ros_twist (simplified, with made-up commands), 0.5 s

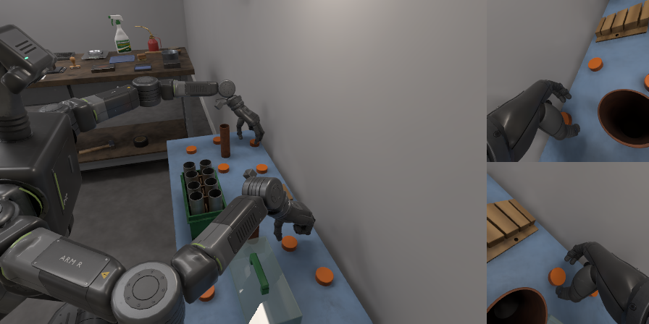R 660 -190 54, 0 0 -100, 98 18 0, 57, tips 15 11 124, 24 82 125, 6 83 125, -10 40 66, -21 39 59. L 686 328 55, 1 0 -100, -77 64 -1, 57, tips 15 -11 124, 24 -82 125, 6 -83 125, -10 -40 66, -21 -39 60. Base. Camera 398 -667 659, 21 79 -57, 97 -26 0

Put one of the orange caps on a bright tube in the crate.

right_twist: {linear: {x: 0.000, y: 0.001, z: -0.077}, angular: {x: 0.00, y: 0.00, z: -0.02}}
right_gripper: {position: 0.046}
right_thumb: {thumb_x: 0.000, thumb_y: 0.012, thumb_z: 0.000}
right_index: {index_x: 0.000, index_y: -0.011, index_z: 0.000}
right_middle: {middle_x: 0.000, middle_y: -0.010, middle_z: 0.001}
right_ring: {ring_x: 0.000, ring_y: 0.000, ring_z: 0.000}
right_little: {little_x: 0.000, little_y: 0.000, little_z: 0.000}
left_twist: {linear: {x: 0.000, y: 0.000, z: 0.000}, angular: {x: 0.00, y: 0.00, z: 0.00}}
left_gripper: {position: 0.057}
left_thumb: {thumb_x: 0.000, thumb_y: 0.000, thumb_z: 0.000}
left_index: {index_x: 0.000, index_y: 0.000, index_z: 0.000}
left_middle: {middle_x: 0.000, middle_y: 0.000, middle_z: 0.000}
left_ring: {ring_x: 0.000, ring_y: 0.000, ring_z: 0.000}
left_little: {little_x: 0.000, little_y: 0.000, little_z: 0.000}
cmd_vel: {linear: {x: 0.000, y: 0.000}, angular: {z: 0.000}}
